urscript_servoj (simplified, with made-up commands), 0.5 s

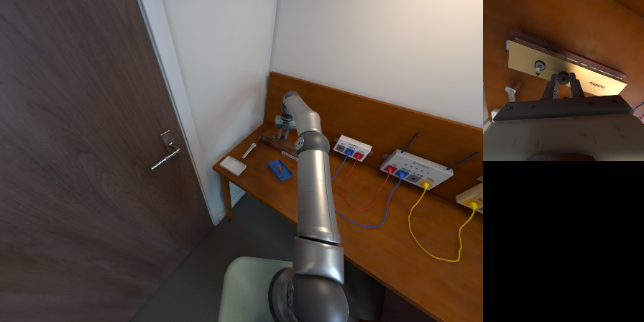R joints 6 69 22 33 -20 80 -168, 767 -4 847, 0 0 -100, -11 -99 0, 24. Torso joints 449. Camera 11 158 1459, 66 7 -75, 10 -99 0
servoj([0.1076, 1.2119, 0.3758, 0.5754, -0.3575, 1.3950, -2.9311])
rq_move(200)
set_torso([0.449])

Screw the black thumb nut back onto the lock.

servoj([0.1138, 1.2108, 0.3761, 0.6099, -0.3599, 1.3556, -2.9335])
rq_move(255)
